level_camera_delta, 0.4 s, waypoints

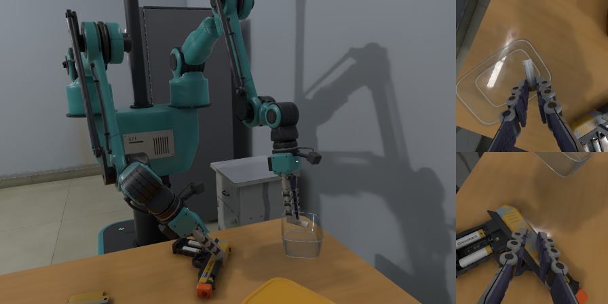R -48 433 705, 54 79 29, 46 1 -89, 18. L 154 376 764, 8 97 -21, -52 -14 -84, 13. Camera 483, -1 26 97, 100 3 0

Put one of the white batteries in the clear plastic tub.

R501506500499500499501 L517559498494502499494
